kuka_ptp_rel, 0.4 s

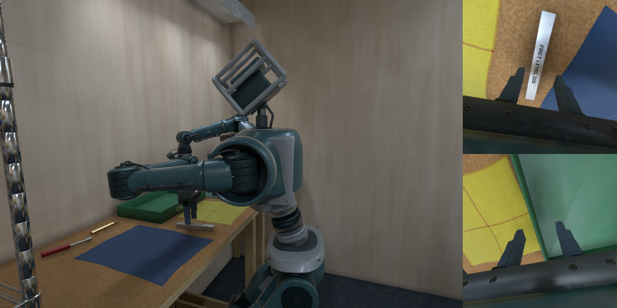R joints 124 55 -125 110 -73 76 -32, 430 -261 120, 1 4 -100, 98 -18 0, 50. L joints 84 11 -92 115 -96 90 104, 304 -29 44, 0 0 -100, -1 100 0, 48. Torso joints 351. Base. Camera -114 898 434, 26 -95 -14, -96 -26 -2

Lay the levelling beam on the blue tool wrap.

R: PTP_REL {A1 -0.01, A2 -0.06, A3 0.01, A4 -0.01, A5 0.01, A6 0.00, A7 0.04}
L: PTP_REL {A1 -1.79, A2 -1.78, A3 -1.94, A4 0.45, A5 -2.53, A6 -1.06, A7 3.36}
L: GRIP(36.7)
